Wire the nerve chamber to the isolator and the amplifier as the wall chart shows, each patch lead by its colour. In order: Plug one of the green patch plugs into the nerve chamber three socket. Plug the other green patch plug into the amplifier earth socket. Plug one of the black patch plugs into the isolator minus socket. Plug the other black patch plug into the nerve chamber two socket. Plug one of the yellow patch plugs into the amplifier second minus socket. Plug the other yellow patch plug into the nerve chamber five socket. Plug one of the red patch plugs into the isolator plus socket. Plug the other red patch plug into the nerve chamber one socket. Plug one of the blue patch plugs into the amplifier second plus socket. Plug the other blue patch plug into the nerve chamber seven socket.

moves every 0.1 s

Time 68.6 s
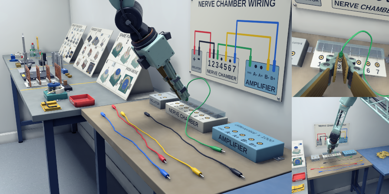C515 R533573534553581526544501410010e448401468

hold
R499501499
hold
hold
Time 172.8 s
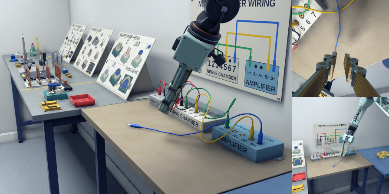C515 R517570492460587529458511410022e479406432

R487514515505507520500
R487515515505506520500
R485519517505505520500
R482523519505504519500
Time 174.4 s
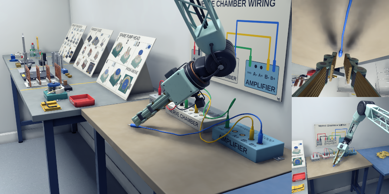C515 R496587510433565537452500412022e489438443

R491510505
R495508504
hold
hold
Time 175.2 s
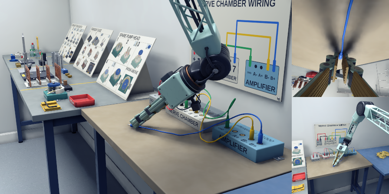C515 R494589511434565537451500413011e489439445

hold
hold
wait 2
R503487500500500498500
R506474499501500496500
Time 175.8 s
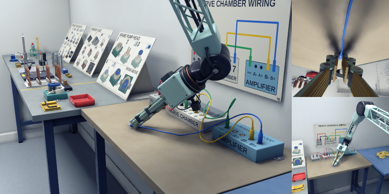C515 R494588511434565537451500413010e488438445

R510465497501499489500
R514467498501497484500
R515470498500495481500
R515475499499495480500
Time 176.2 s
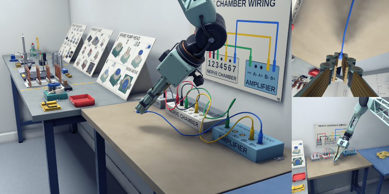C515 R500574510447576537455512411010e481418442

R514478498499495480500
R515478498500495481500
R515479498500494481500
R514480499499494481500
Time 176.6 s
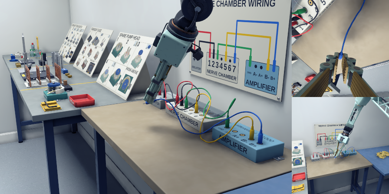C515 R506566509466588535466523409010e470401440

R514481499499494480500
R516482498499494480500
R518485497499494481500
R519488497498494481500
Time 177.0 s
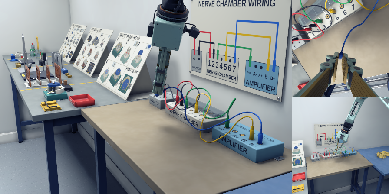C515 R512558509488594532482530406010e459388439

R520492497498493481500
R521494497497493481500
R522497497497493481500
R522498498497493481500
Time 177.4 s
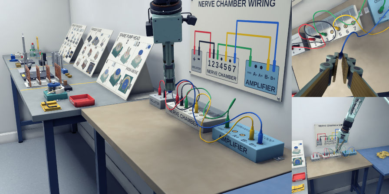C515 R521555507510595530500530405010e453382440

R522498497497493481500
R523499496497493481500
R523501495497493481500
R523502496497493481500
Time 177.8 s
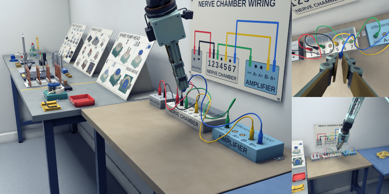C515 R531554506531591528518524404010e451381441

R523503496497493482500
R523505494496492482500
R523512494495492482500
R520520496495492482500
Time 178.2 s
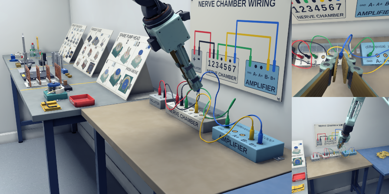C515 R540556504549583529534512407010e452384444

R514533497495493484500
R506541498495493488500
R502539500496496493500
R500530500497499498500
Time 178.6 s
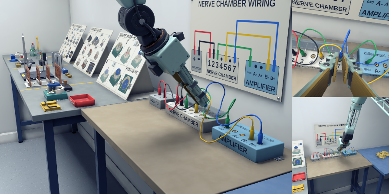C515 R544570504559575529544500410010e459397452

R499516500
hold
hold
hold
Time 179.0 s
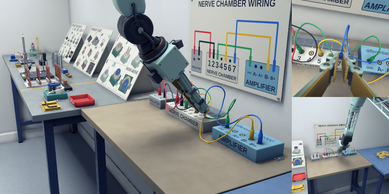C515 R544574504559576527543498410010e460400454

R501502500
R502503501
R504503502
R505502502
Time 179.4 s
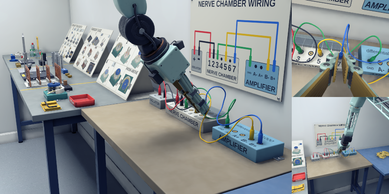C515 R545575504559576527543499410010e461401454

R507501503
R508500504
R508500504
R507500503
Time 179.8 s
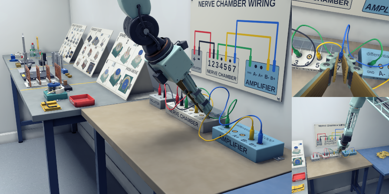C515 R548575505559576527543499410010e461402454

R505500503
R502500501
R497498499
R495498497
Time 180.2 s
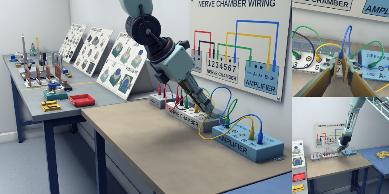C515 R549575506559576527543499410010e462402454

R494498497
R495498498
R497499499
hold
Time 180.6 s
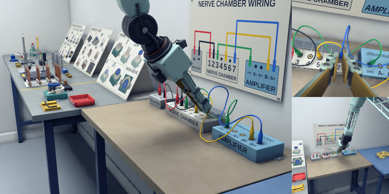C515 R547574505559576527543499410010e461401454

hold
hold
R499501499
R499504499
R499505500
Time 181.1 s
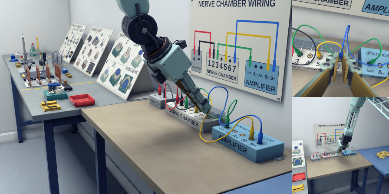C515 R546574505559576527543499410010e461401454

R500506500
R500507500
R500509500
R500512500
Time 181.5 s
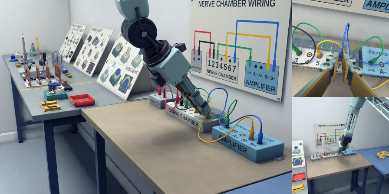C515 R546577505559576527543499410010e462403455

R500513500
R500513500
R500515500
R501514500
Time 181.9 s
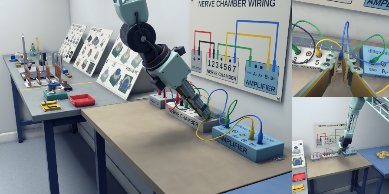C515 R546579505561574528543499410010e463405456

R500511500
R500506500
R500502500
R500500500
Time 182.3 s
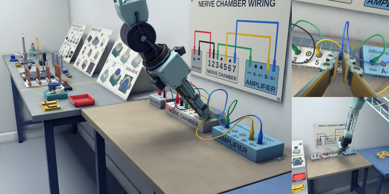C515 R546579505560575528543498410010e463405455

R500499500
hold
R500499500499500500500
hold
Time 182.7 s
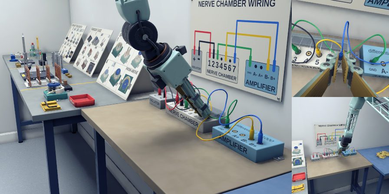C515 R546579505559576527543499410010e462404455

hold
hold
hold
R500499500499500500512
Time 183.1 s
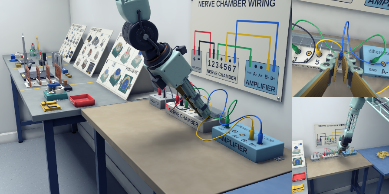C515 R546579505558577527544498410010e463404455

R500499500500500499500
hold
R500500500
hold
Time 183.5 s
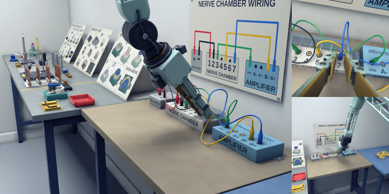C515 R546578505559576527544498410022e462404455

hold
R491490496
R482478491
R473465486
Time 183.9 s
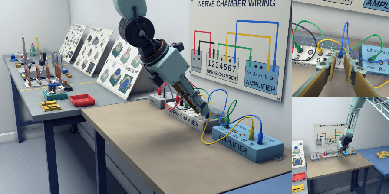C515 R543574503559576527544498410022e460400454

R470462484
R467460484
R466458483
R468460483
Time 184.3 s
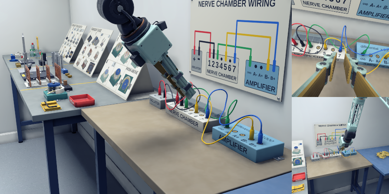C515 R529557497560575528544498410022e448383447

R470462484
R475469488
R482478491
R491489495
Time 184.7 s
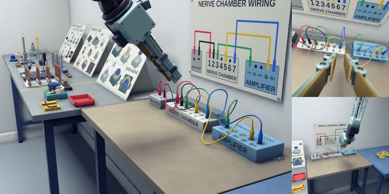C515 R519544492559575528544498410022e437370441

hold
hold
hold
hold
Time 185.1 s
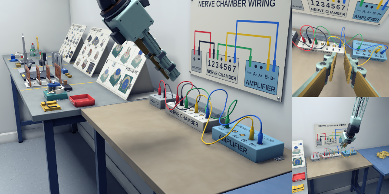C515 R518543491559576527544498410022e436369440

hold
hold
hold
hold
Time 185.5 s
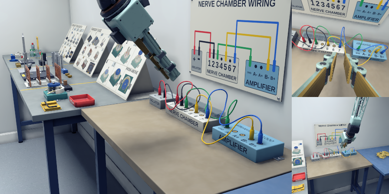C515 R518543491559576527544498410022e436369440

hold
hold
hold
hold
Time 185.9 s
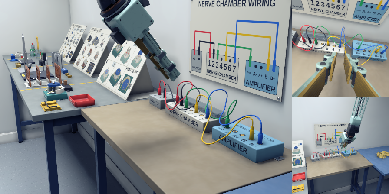C515 R518543491559576527544498410022e436369440

done
